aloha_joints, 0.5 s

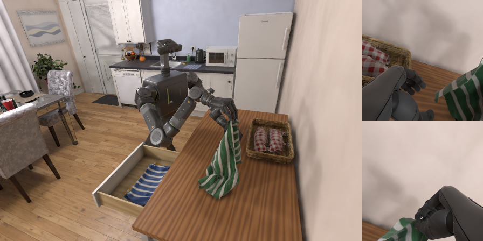R joints 61 21 -34 109 15 -81 35, 594 -106 1214, 61 9 -79, 78 11 61, 0, tips 15 37 125, 22 50 126, 4 48 126, -12 47 122, -28 49 110. L joints 30 26 -49 115 -6 -58 118, 520 23 986, 49 -73 -47, -84 -54 -4, 46, tips 15 -18 124, 21 -78 125, 4 -79 125, -12 -78 122, -28 -80 109. Torso joints 343. Base. Camera 1010 -882 1674, -63 62 -48, 72 69 -6
[0.518, 0.460, -0.849, 2.003, -0.101, -1.020, 2.055, 0.48, 0.015, -0.018, 0.124, 0.021, -0.078, 0.125, 0.004, -0.079, 0.125, -0.012, -0.078, 0.122, -0.028, -0.080, 0.109, 1.061, 0.369, -0.585, 1.910, 0.267, -1.405, 0.604, 0.00, 0.015, 0.037, 0.125, 0.022, 0.050, 0.126, 0.004, 0.048, 0.126, -0.012, 0.047, 0.122, -0.028, 0.049, 0.110, 0.343, 0.000, 0.000, 0.000]

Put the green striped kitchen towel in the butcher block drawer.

[0.560, 0.348, -0.852, 1.851, -0.152, -1.000, 2.057, 0.48, 0.015, -0.016, 0.124, 0.021, -0.077, 0.125, 0.004, -0.078, 0.125, -0.012, -0.078, 0.122, -0.028, -0.080, 0.110, 1.062, 0.369, -0.585, 1.912, 0.267, -1.407, 0.604, 0.00, 0.017, 0.057, 0.117, 0.020, 0.040, 0.121, 0.005, 0.042, 0.123, -0.012, 0.048, 0.122, -0.028, 0.049, 0.110, 0.344, 0.000, 0.000, 0.000]
